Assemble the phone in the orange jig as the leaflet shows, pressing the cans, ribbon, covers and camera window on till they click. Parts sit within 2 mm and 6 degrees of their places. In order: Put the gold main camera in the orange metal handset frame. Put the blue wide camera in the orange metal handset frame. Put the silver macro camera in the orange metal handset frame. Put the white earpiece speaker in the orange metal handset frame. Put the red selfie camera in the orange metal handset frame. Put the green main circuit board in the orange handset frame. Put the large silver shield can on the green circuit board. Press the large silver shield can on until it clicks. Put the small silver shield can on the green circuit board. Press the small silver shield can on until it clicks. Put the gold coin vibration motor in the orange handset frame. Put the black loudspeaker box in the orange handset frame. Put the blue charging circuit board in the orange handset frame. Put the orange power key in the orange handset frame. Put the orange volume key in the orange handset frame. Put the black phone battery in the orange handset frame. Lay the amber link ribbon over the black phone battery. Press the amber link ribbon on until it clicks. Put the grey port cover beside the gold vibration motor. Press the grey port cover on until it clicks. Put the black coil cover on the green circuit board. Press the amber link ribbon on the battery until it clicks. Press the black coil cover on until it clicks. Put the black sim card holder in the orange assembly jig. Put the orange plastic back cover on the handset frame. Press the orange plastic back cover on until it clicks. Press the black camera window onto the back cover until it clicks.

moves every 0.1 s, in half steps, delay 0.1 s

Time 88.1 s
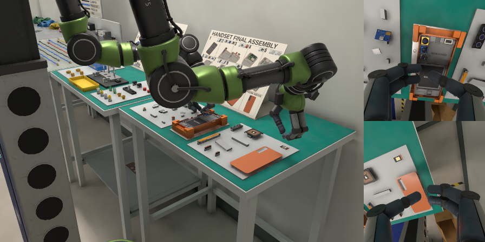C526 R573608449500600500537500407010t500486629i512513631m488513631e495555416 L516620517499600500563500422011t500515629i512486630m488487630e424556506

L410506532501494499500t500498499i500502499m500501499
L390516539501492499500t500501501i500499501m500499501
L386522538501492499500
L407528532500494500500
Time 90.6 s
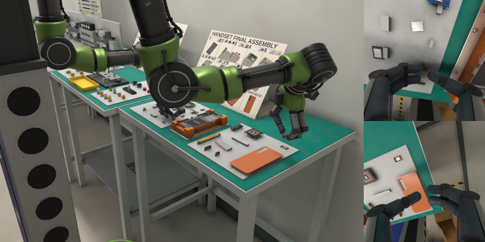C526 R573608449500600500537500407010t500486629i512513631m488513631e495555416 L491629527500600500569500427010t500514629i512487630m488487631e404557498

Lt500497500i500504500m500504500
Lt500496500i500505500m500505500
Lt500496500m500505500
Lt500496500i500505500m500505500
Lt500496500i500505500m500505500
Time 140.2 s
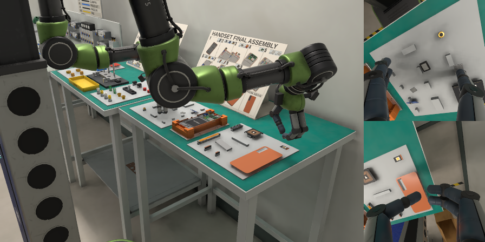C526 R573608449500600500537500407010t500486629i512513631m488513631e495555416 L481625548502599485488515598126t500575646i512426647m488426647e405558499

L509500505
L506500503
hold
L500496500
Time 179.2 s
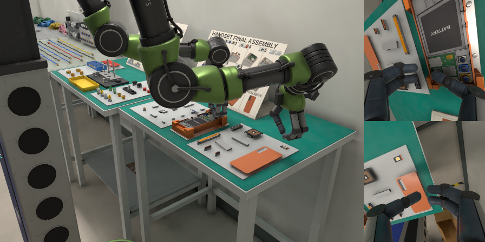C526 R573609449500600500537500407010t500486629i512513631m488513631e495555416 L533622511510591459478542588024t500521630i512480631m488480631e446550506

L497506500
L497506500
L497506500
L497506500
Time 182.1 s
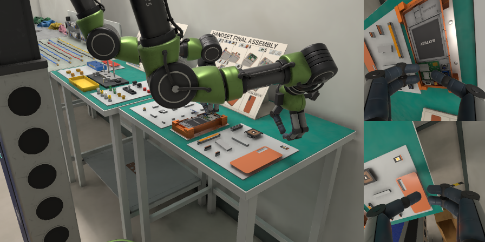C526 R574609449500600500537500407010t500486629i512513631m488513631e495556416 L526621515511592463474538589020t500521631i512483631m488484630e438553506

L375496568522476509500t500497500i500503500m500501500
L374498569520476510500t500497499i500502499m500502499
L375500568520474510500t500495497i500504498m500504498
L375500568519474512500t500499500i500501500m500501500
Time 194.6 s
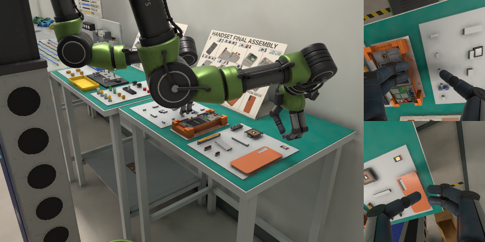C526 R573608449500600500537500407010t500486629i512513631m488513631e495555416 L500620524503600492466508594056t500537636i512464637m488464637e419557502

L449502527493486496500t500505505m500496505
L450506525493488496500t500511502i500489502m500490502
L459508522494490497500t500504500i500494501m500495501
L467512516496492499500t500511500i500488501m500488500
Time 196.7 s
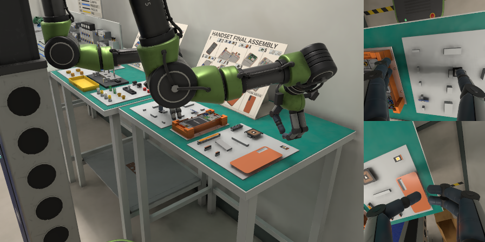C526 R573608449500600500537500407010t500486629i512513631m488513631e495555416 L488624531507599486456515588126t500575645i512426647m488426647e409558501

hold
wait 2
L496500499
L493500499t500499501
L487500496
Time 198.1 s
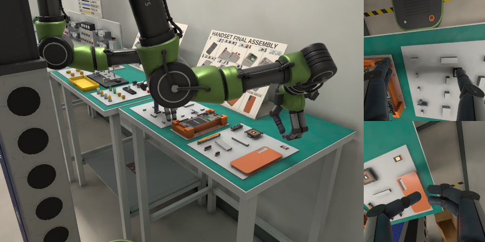C526 R573608449500600500537500407010t500486629i512513631m488513631e495555416 L483624529507599487456515588126t500575646i512426647m488426647e404558500

L497490500
L497480500
L496474502
L492472512
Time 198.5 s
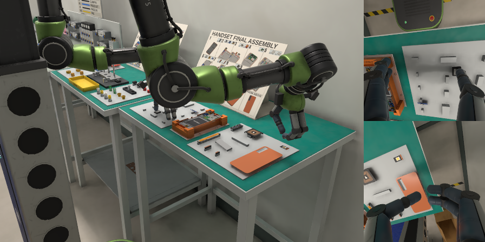C526 R573608449500600500537500407010t500486629i512513631m488513631e495555416 L483622529507599486456515588126t500575646i512426647m488426647e404557500

L487474521
L488482519t500501500
L492490512
hold
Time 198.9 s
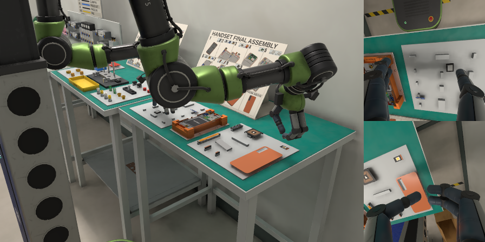C526 R573608449500600500537500407010t500486629i512513631m488513631e495555416 L482618532507599486456515588126t500575646i512426647m488426647e403557499

hold
hold
L499500501500490500500t500495500i500505500m500504500
L497500503500478500500t500487500i500512500m500512500
L496500504501458501500
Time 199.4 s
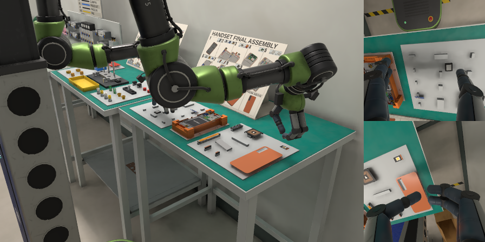C526 R573608449500600500537500407010t500486629i512513631m488513631e495555416 L482618532507599486456515588126t500576646i512426647m488426647e403557499

L495500506501440501500t500490499i500510499m500510499
L493500507503428500500t500490499i500510499m500510499
L493500510503422497500t500489500i500511500m500511500
L492500512504422490500t500488500i500511500m500512500
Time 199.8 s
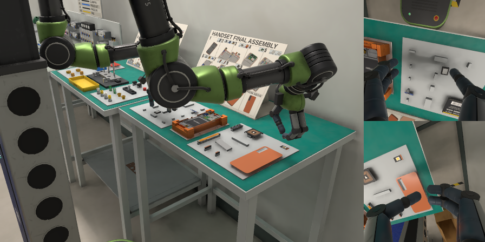C526 R573608449500600500537500407010t500486629i512513631m488513631e495555416 L481618533511599490430515570101t500560645i512442647m488441647e405558500

L491500510506422481500t500488499i500512499m500512499
L489502509506422476500t500488494i500511495m500512495
L489502509503420476500t500488489i500512490m500512489
L491502510499418477500t500487485i500513485m500513485
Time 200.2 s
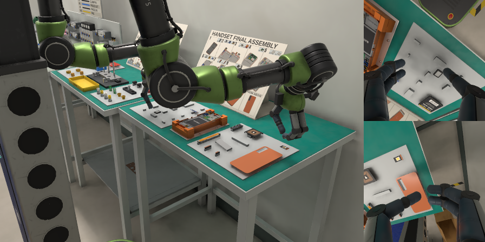C526 R573609449500600500537500407010t500486629i512513631m488513631e495555416 L481619535520598499410519538076t500547645i512454646m488454646e404557499

L491500510496414478500t500488489i500511489m500511489
L492500512490410481500t500489494i500510493m500510494
L493500510486406482500t500490498i500510498m500510498
L493500510482404487500t500487499i500512499m500513499
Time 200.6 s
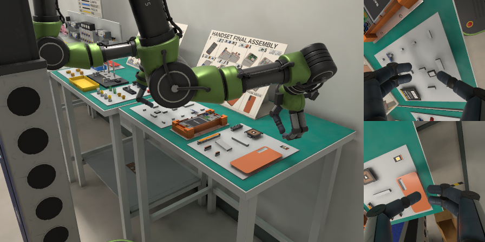C526 R573608449500600500537500407010t500486629i512513631m488513631e495555416 L480619537532594512407533485042t500530630i512471631m488471631e400557497

L493500510480402490500t500498499i500501499m500501499
L495500512477404496500t500494497i500505498m500505498
L495500512476406500500t500496500i500505500m500504500
L496500513473408506500t500496501i500504501m500504501
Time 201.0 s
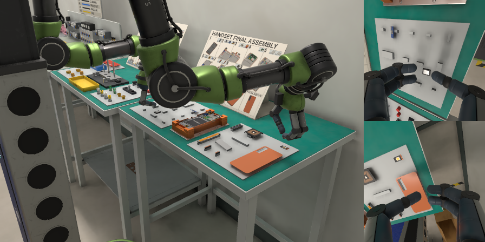C526 R573608449500600500537500407010t500486629i512513631m488513631e495555416 L479619539530594519428535440026t500521629i512478630m488479630e401557496

L496500513471412509500t500498502i500504501m500504501
L495500514471416512500t500497499i500503499m500503499
L495500514470420516500t500491495i500507497m500507497
L495500514473426519500t500500501i500501500m500501500
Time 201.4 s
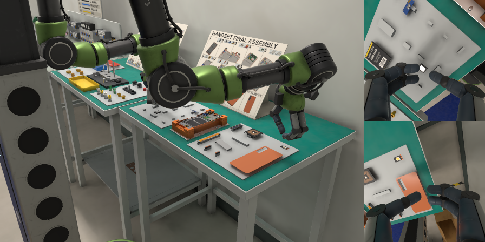C526 R573608449500600500537500407010t500486629i512513631m488513631e495555416 L478619541517597517469521407017t500517629i512483631m488483631e405558498

L495500514474428520500t500502502m500499501
L494508513481426512500
L494516513488420505500
L493530510493420499500t500501500
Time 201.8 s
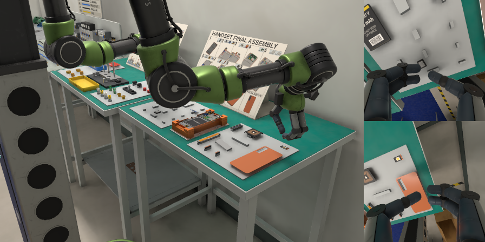C526 R573608449500600500537500407010t500486629i512513631m488513631e495555416 L478620544500600504516504401013t500516629i512485630m488485630e410558502

L493540510496422499500
L495540509499436499500
L495532506499454499500
hold
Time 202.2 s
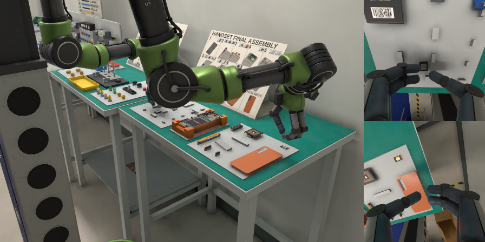C526 R573608449500600500537500407010t500486629i512513631m488513631e495555416 L477625545499600500554501416015t500517630i512485630m488485630e407558499

L497508500501488499500
L499502499501496499500
hold
hold
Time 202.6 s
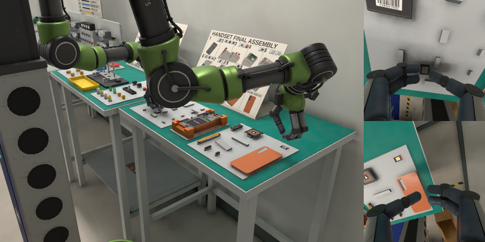C526 R573608449500600500537500407010t500486629i512513631m488513631e495555416 L476628546499600500566500425015t500517630i512485630m488485630e406558498

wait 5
L497504500
L497510500500502500500
L496514499
L496512499
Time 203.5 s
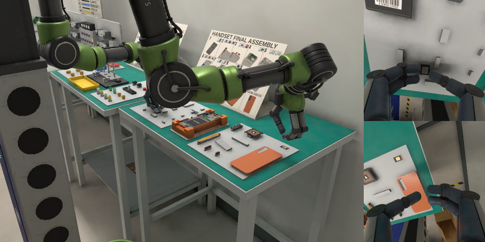C526 R573608449500600500537500407010t500486629i512513631m488513631e495555416 L476629546499600500566500425015t500517630i512485630m488485630e406558498

L497510500500502497500
L497508500
hold
L499502499500500500500
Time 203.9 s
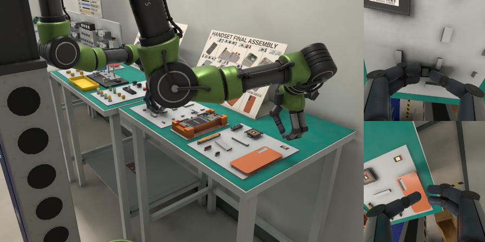C526 R573608449500600500537500407010t500486629i512513631m488513631e495555416 L476631546500600500565500424015t500517630i512485630m488485630e406558498

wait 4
L497498500
hold
hold
L499498499
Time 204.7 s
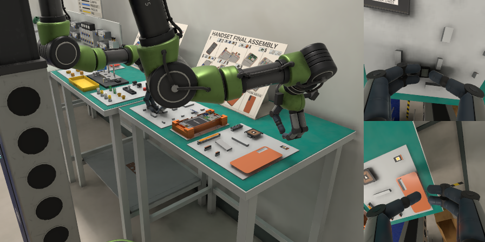C526 R573608449500600500537500407010t500486629i512513631m488513631e495555416 L476631546500600500565500424015t500517629i512485630m488485630e406558498

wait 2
Lt500495500i500505500m500505500
hold
Lt500495500
Lt500499499i500500499m500500499
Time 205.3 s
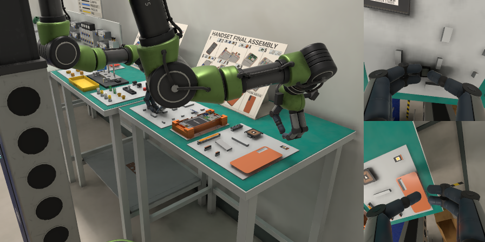C526 R573608449500600500537500407010t500486629i512513631m488513631e495555416 L476631546500600500565500424009t500513630i512487631m488487631e406558498

Lt500499499i500501499m500501499
hold
Lt500498499i500502499m500503499
hold
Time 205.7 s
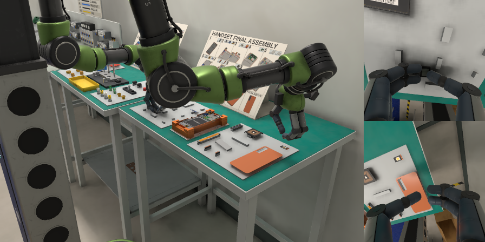C526 R573608449500600500537500407010t500486629i512513631m488513631e495555416 L476631546500600500565500424009t500513629i512487631m488487631e406558498

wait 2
L505490488
L516478474500502500500
L533460449
L547448427499504499500
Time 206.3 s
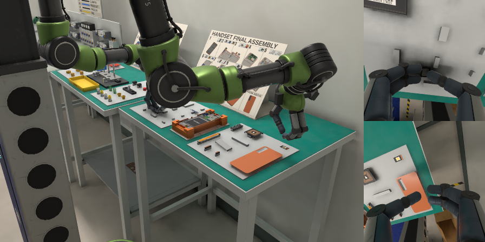C526 R573608449500600500537500407010t500486629i512513631m488513631e495555416 L477630544500600500565500424009t500513629i512487631m488487631e406558498

L557450409499504499500
L561460402499504499500
L564476399497504497500
L565488397497504497500
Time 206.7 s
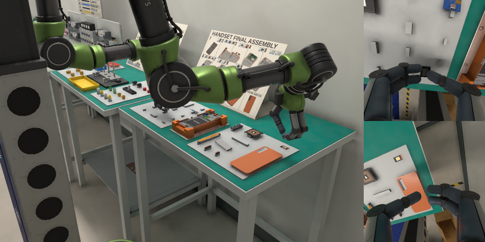C526 R573608449500600500537500407010t500486629i512513631m488513631e495555416 L486622531500600500563500423009t500513629i512487631m488487631e403557497

L566494396497504497500
L566498396497504497500
L564502399497504497500
L558508405497504497500
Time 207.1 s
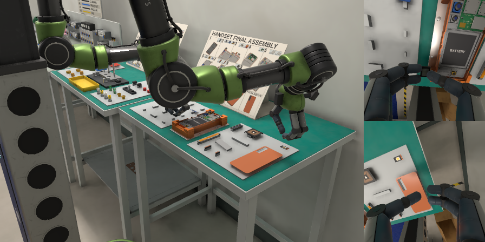C526 R573608449500600500537500407010t500486629i512513631m488513631e495555416 L496621515501600499562499421009t500513629i512487631m488487631e405558500

L550510424497504497500
L534512444
L520508469
hold
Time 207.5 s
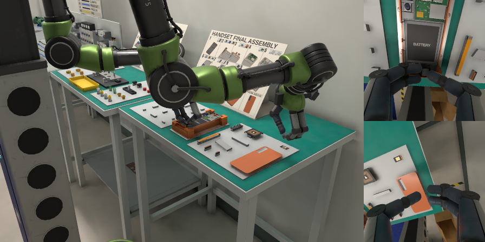C526 R573608449500600500537500407010t500486629i512513631m488513631e495555416 L505622501501600498560498420009t500513629i512487631m488487631e410558501

hold
L499498499499500499500
hold
hold
hold
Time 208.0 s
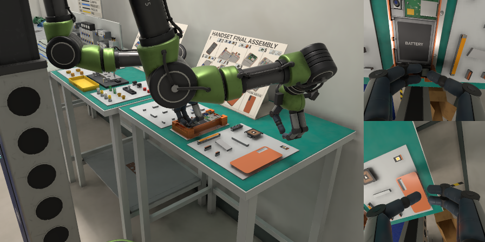C526 R573608449500600500537500407010t500486629i512513631m488513631e495555416 L507623498502600497560497420009t500513629i512487631m488487631e411558501

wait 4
L496502502
L494504500
L494506500
hold
L497502500
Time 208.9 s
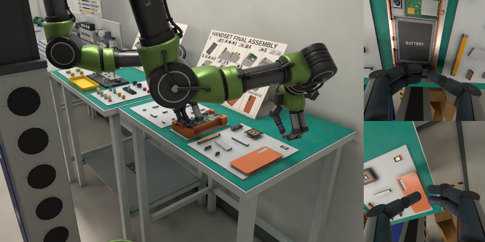C526 R573608449500600500537500407010t500486629i512513631m488513631e495555416 L507623498502600497560497420009t500513629i512487631m488487631e410558501

hold
hold
hold
L500500500
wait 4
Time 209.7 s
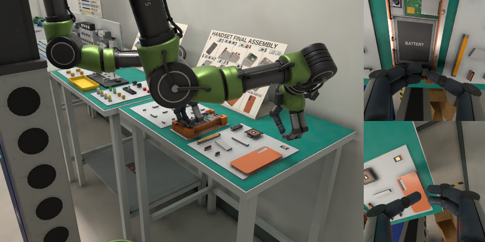C526 R573608449500600500537500407010t500486629i512513631m488513631e495555416 L507624498502600497560497420009t500513629i512487631m488487631e411558501

hold
L497498500
hold
hold
L499498499
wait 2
L497498500t500499500i500501500m500501500
Lt500499500i500501500m500501500
Lt500502500i500498500m500498500
Lt500503500i500497500m500497500
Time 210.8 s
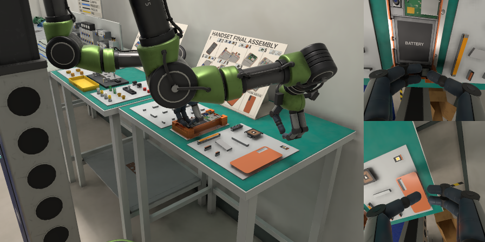C526 R573608449500600500537500407010t500486629i512513631m488513631e495555416 L507624498502600497560497420009t500513630i512487631m488487631e410558501

hold
hold
Lt500501500
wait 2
L486494495
L471488490
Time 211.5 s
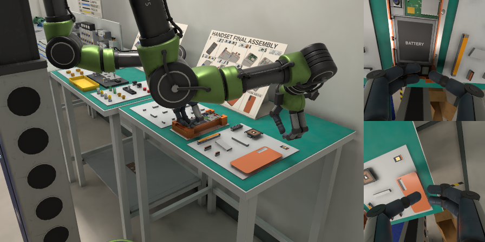C526 R573608449500600500537500407010t500486629i512513631m488513631e495555416 L507624498502600497560497420015t500516629i512484631m488484631e410558501

L447484482
L431480478
L431484478
L445488483
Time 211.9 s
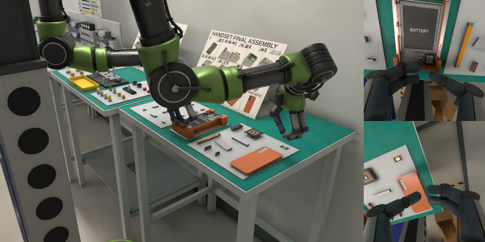C526 R573609449500600500537500407010t500486629i512513631m488513631e495555416 L500621495502600497560497420015t500516630i512484631m488484631e403557500

L467494489
hold
L496498499
hold
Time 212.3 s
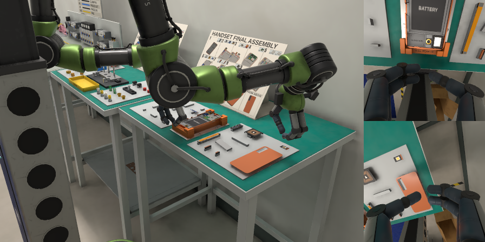C526 R573608449500600500537500407010t500486629i512513631m488513631e495555416 L493620493502600497560497420015t500516630i512484631m488484631e396557500

hold
hold
L502498515499502501500
L512500535497502506500
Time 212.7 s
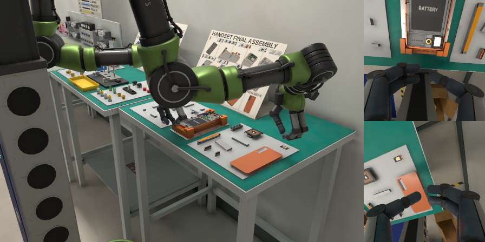C526 R573608449500600500537500407010t500486629i512513631m488513631e495555416 L493620493502600497560497420015t500516630i512484631m488484631e396557500

L528502571492502512500
L542502600490502518500
L551502623487502521500
L554502634486504522500
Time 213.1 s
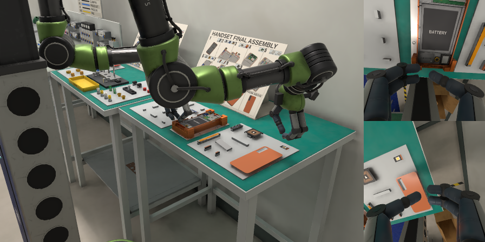C526 R573608449500600500537500407010t500486629i512513631m488513631e495555416 L498620505495600492559497419015t500517630i512484631m488484631e405558500

L556508639484504524500
L555514640484504524500t500504500i500496500m500496500
L550524630487504523500t500507500i500493500m500493500
L545532621488504522500
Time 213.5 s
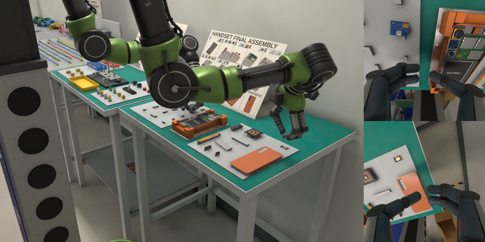C526 R573609449500600500537500407010t500486629i512513631m488513631e495555416 L506622525483597484558497418016t500517630i512484631m488484631e429555511

L535532596490502518500
L524524572494502513500
L511514542
L504506520
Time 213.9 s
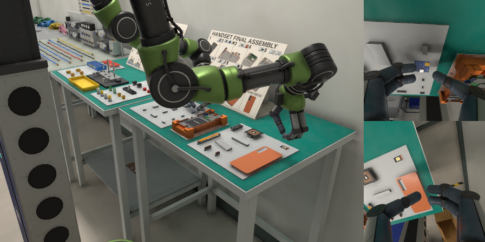C526 R573609450500600500537500407010t500486629i512513631m488513631e495555416 L514628544471593478556498417029t500523630i512478631m488478631e451544527

L497502506500500500500
hold
hold
hold
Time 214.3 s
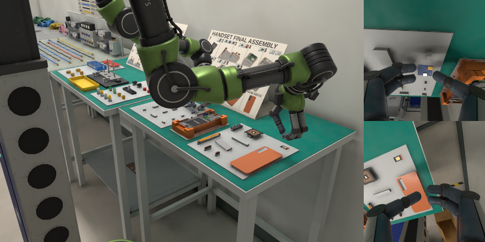C526 R573608449500600500537500407010t500486629i512513631m488513631e495555416 L514628546470593478556498417029t500523630i512478631m488478631e454541530

hold
L499498499
hold
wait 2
L496504499
